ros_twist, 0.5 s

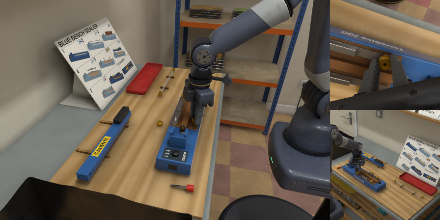R 440 86 949, 0 0 -100, -57 82 0, 21. Base. Camera 380 759 1408, 20 -82 -54, -97 -25 2

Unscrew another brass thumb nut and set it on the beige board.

twist: {linear: {x: 0.000, y: 0.000, z: 0.000}, angular: {x: 0.00, y: 0.00, z: 2.23}}
gripper: {position: 0.012}
cmd_vel: {linear: {x: 0.000, y: 0.000}, angular: {z: 0.000}}
